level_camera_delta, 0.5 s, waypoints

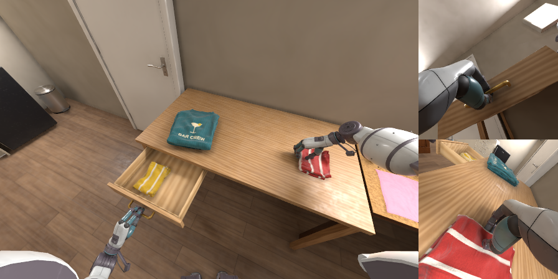R 542 724 511, 1 100 0, -92 1 40, 25, tips 21 35 153, 30 81 154, 6 80 154. L -350 829 244, 40 25 88, -10 97 -23, 0, tips 21 -49 152, 28 -62 153, 7 -58 151. Base. Head 0 49. Camera 1546, 0 75 66, 100 0 0

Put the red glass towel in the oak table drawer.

R503504497500500501487t501505500i500492500m500491500 L499498499500500500501t504472488i501514494m500502499
